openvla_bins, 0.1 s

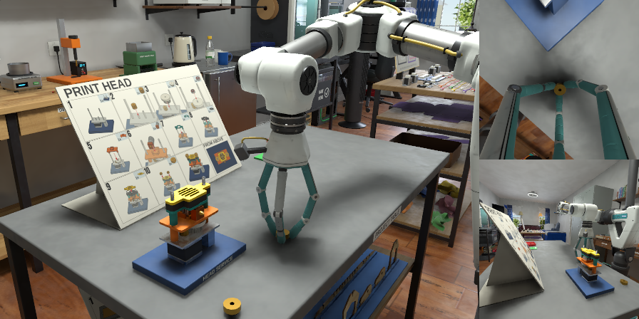R 82 139 787, 0 94 35, 28 -33 90, 19, tips 0 -15 199, 15 9 199, -13 8 199. Base. Camera 415, 0 -94 -34

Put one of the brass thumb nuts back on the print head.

125 116 123 128 119 125 6 128 128 128 128 128 128 128 128 128 128 128 128
